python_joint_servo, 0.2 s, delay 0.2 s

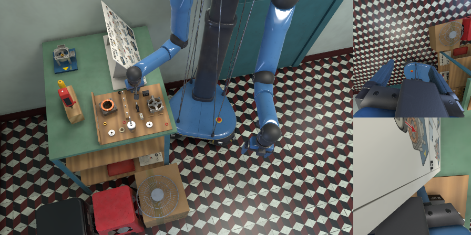R joints 35 -9 107 -13 -104 113, 276 -415 23, -22 -12 -97, -49 87 0, 24. L joints 2 28 81 0 -109 -2, 594 231 142, 0 0 -100, 0 -100 0, 94. Torso joints 754. Base. Camera 1103 -108 1356, -46 -3 -89, -15 99 4
right.servo_j([0.612, -0.157, 1.862, -0.235, -1.812, 1.978])
right.gripper.move(0.024)
left.servo_j([0.030, 0.488, 1.421, 0.000, -1.909, -0.030])
left.gripper.move(0.094)
torso.move(0.754)
base.move(0.000, 0.000, 0.000)

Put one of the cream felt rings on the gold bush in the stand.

right.servo_j([0.613, -0.148, 1.955, -0.242, -1.911, 1.952])
right.gripper.move(0.023)
